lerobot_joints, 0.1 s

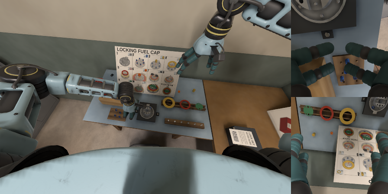R joints 112 54 -94 111 -73 98 147, 428 -205 337, 0 0 -100, 0 100 0, 112, tips 19 -66 131, 19 66 131, -19 66 131, -19 -66 131. L joints 81 33 -112 115 -109 68 -109, 352 81 52, -1 -1 -100, -96 28 1, 14, tips 19 15 109, 19 -15 109, -19 -16 109, -19 16 109. Torso joints 751. Base. Head 0 60. Camera 120 -1 634, 50 0 -87, 0 -100 0
{"right_j1.pos": 112.4, "right_j2.pos": 54.2, "right_j3.pos": -94.5, "right_j4.pos": 110.7, "right_j5.pos": -72.8, "right_j6.pos": 98.1, "right_j7.pos": 147.2, "right_grip.pos": 100, "right_thumb_x.pos": 18.6, "right_thumb_y.pos": -65.9, "right_thumb_z.pos": 131.1, "right_index_x.pos": 18.6, "right_index_y.pos": 65.7, "right_index_z.pos": 131.2, "right_middle_x.pos": -18.6, "right_middle_y.pos": 65.7, "right_middle_z.pos": 131.2, "right_ring_x.pos": -18.6, "right_ring_y.pos": -65.7, "right_ring_z.pos": 131.2, "left_j1.pos": 81.1, "left_j2.pos": 33.0, "left_j3.pos": -112.5, "left_j4.pos": 114.7, "left_j5.pos": -108.8, "left_j6.pos": 68.2, "left_j7.pos": -109.3, "left_grip.pos": 13, "left_thumb_x.pos": 18.6, "left_thumb_y.pos": 15.4, "left_thumb_z.pos": 109.4, "left_index_x.pos": 18.6, "left_index_y.pos": -15.1, "left_index_z.pos": 109.2, "left_middle_x.pos": -18.6, "left_middle_y.pos": -15.7, "left_middle_z.pos": 109.0, "left_ring_x.pos": -18.6, "left_ring_y.pos": 15.6, "left_ring_z.pos": 109.2, "t1.pos": 751.1, "forward.pos": 0.0, "left.pos": 0.0, "turn_left.pos": 0.0, "pan.pos": 0.0, "tilt.pos": 59.9}

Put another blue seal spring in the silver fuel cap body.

{"right_j1.pos": 112.4, "right_j2.pos": 54.2, "right_j3.pos": -94.5, "right_j4.pos": 110.7, "right_j5.pos": -72.9, "right_j6.pos": 98.1, "right_j7.pos": 147.2, "right_grip.pos": 100, "right_thumb_x.pos": 18.6, "right_thumb_y.pos": -65.8, "right_thumb_z.pos": 131.2, "right_index_x.pos": 18.6, "right_index_y.pos": 65.7, "right_index_z.pos": 131.2, "right_middle_x.pos": -18.6, "right_middle_y.pos": 65.7, "right_middle_z.pos": 131.2, "right_ring_x.pos": -18.6, "right_ring_y.pos": -65.7, "right_ring_z.pos": 131.2, "left_j1.pos": 81.8, "left_j2.pos": 38.7, "left_j3.pos": -118.7, "left_j4.pos": 118.7, "left_j5.pos": -113.6, "left_j6.pos": 64.3, "left_j7.pos": -130.0, "left_grip.pos": 13, "left_thumb_x.pos": 18.6, "left_thumb_y.pos": 15.4, "left_thumb_z.pos": 109.3, "left_index_x.pos": 18.6, "left_index_y.pos": -15.3, "left_index_z.pos": 108.6, "left_middle_x.pos": -18.6, "left_middle_y.pos": -15.2, "left_middle_z.pos": 109.2, "left_ring_x.pos": -18.6, "left_ring_y.pos": 15.7, "left_ring_z.pos": 109.1, "t1.pos": 751.1, "forward.pos": 0.1, "left.pos": 0.1, "turn_left.pos": 0.0, "pan.pos": 0.0, "tilt.pos": 59.9}
